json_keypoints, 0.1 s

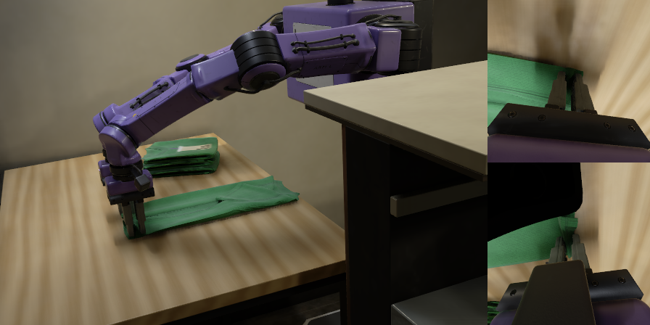R 610 -64 17, 1 0 -100, 100 0 1, 15. L 610 62 17, 0 0 -100, 100 0 0, 14. Base. Camera 739 1207 526, -31 -90 -32, -93 35 -8
{"right": {"points": [608.7, -63.7, 137.5, 592.2, -63.8, 17.4, 626.9, -63.7, 17.6]}, "left": {"points": [609.1, 61.9, 137.1, 626.9, 61.9, 17.1, 592.4, 61.8, 17.0]}, "base": [0.0, 0.0, 0.000]}

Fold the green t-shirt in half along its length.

{"right": {"points": [606.7, -64.7, 135.3, 591.3, -64.3, 15.4, 621.9, -64.2, 15.3]}, "left": {"points": [606.3, 61.4, 134.8, 622.2, 61.8, 14.9, 591.6, 61.8, 14.7]}}
